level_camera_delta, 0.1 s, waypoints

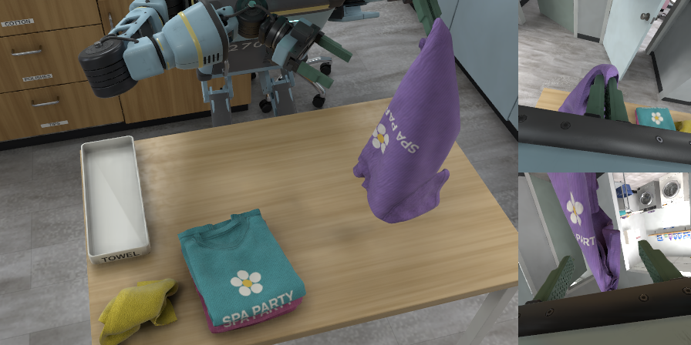R 164 715 918, 84 28 -46, 48 0 88, 87. L 303 551 822, 22 42 -88, -97 0 -24, 4. Base. Camera 1828, 1 75 66, 100 -1 0

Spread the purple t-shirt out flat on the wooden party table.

R568504508500506499497 L500500500501500500498 B500500500
